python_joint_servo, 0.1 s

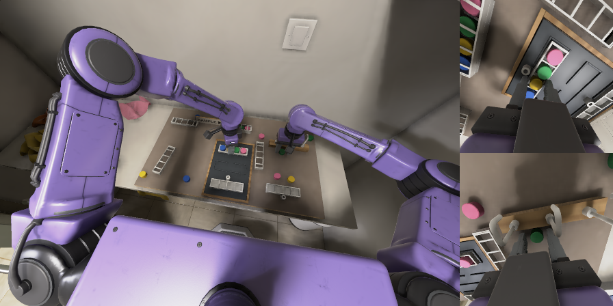R joints 80 43 88 96 -68 -98 85, 517 -171 41, 0 0 -100, -2 -100 0, 42. L joints 125 3 32 96 -29 -50 -7, 489 67 50, 0 0 -100, -95 -32 0, 36. Torso joints 778. Base. Head 9 59. Camera 117 10 629, 51 8 -86, 15 -99 0
right.servo_j([1.393, 0.747, 1.533, 1.676, -1.194, -1.716, 1.487])
right.gripper.move(0.042)
left.servo_j([2.178, 0.049, 0.560, 1.668, -0.509, -0.874, -0.120])
left.gripper.move(0.036)
torso.move(0.778)
base.move(0.000, 0.000, 0.000)
head.move(0.151, 1.030)

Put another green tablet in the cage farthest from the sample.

right.servo_j([1.392, 0.747, 1.533, 1.676, -1.195, -1.714, 1.486])
right.gripper.move(0.023)
left.servo_j([2.180, 0.049, 0.560, 1.670, -0.509, -0.874, -0.119])
left.gripper.move(0.041)
head.move(0.152, 1.029)
